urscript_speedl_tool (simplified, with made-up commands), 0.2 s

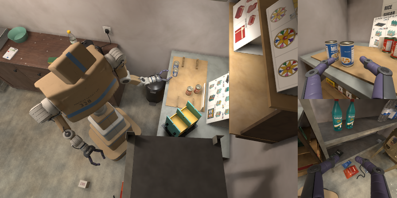R -378 1406 168, 68 52 -52, -58 -6 -82, 40, tips 0 -29 146, 0 28 147. L 173 1427 954, 93 0 36, 36 0 -93, 64, tips 0 40 146, 0 -40 146. Base. Camera 2306, -1 90 44, 100 1 0

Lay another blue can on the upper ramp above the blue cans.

right: speedl(in_tool([-0.019, -0.001, 0.011, 0.00, 0.00, 0.00]), a=5)
right: rq_move(174)
right: set_thumb([0.000, 0.000, 0.000])
right: set_index([0.000, 0.000, 0.000])
left: speedl(in_tool([-0.025, 0.000, 0.001, 0.00, 0.00, 0.00]), a=5)
left: rq_move(126)
left: set_thumb([0.000, 0.000, 0.000])
left: set_index([0.000, 0.000, 0.000])
set_base([0.000, 0.000, 0.00])
